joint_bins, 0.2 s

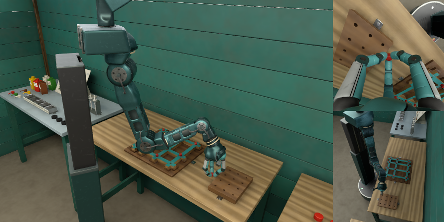R joints 27 11 109 -18 -83 -156, 429 -212 90, 1 -1 -100, -59 81 -1, 10, tips 0 -12 152, 12 7 152, -11 7 152. Torso joints 775. Base. Camera -144 -969 836, 36 83 -43, 92 -39 2

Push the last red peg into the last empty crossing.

107 105 158 114 115 146 0 128 128 128 128 128 128 128 128 128 128 128 128 128
